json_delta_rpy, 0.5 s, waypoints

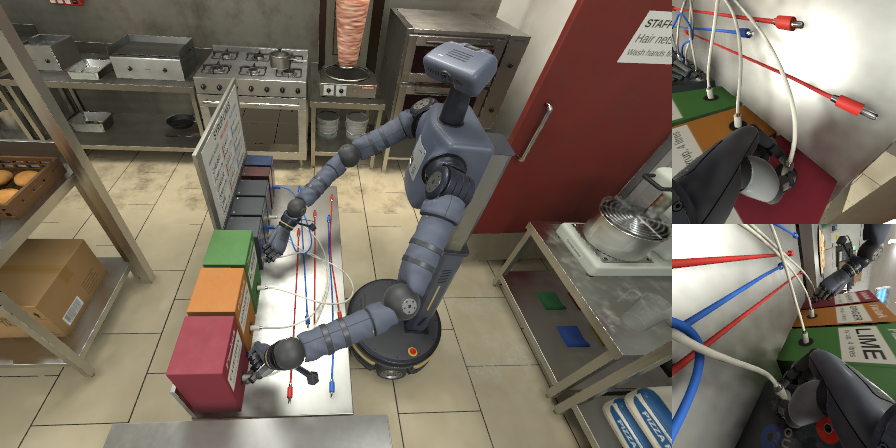R 625 159 50, 63 7 -77, -12 99 0, 4, tips 19 35 123, 16 64 125, 7 45 63, -10 43 55, -22 42 50. L 573 607 65, 64 43 -63, -9 86 50, 4, tips 17 -36 123, 15 -64 126, 6 -45 62, -10 -43 56, -22 -42 51. Base. Camera 365 925 1002, 1 -72 -70, -100 -7 6

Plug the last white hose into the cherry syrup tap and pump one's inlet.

{"right": {"position": {"x": -24.5, "y": -4.4, "z": 14.1}, "rotation": {"roll": 0.3, "pitch": 0.1, "yaw": -0.6}, "thumb": {"thumb_x": 0.4, "thumb_y": 0.0, "thumb_z": 0.0}, "index": {"index_x": 0.0, "index_y": 0.6, "index_z": 0.0}, "middle": {"middle_x": 0.0, "middle_y": 0.0, "middle_z": 0.1}, "ring": {"ring_x": -0.3, "ring_y": -0.3, "ring_z": 0.4}, "little": {"little_x": 0.4, "little_y": 0.0, "little_z": 0.1}}, "left": {"position": {"x": -23.4, "y": -2.8, "z": 14.4}, "rotation": {"roll": -0.2, "pitch": -0.2, "yaw": 0.6}, "grip": 0.05, "thumb": {"thumb_x": 0.3, "thumb_y": 0.3, "thumb_z": -0.4}, "index": {"index_x": 0.2, "index_y": 0.3, "index_z": -0.1}, "middle": {"middle_x": -0.1, "middle_y": -0.1, "middle_z": 0.1}, "ring": {"ring_x": -0.1, "ring_y": 0.3, "ring_z": 0.0}, "little": {"little_x": 0.5, "little_y": 0.0, "little_z": 0.0}}, "base": {"forward": -0.1, "left": 0.0, "turn_left": 0.0}}
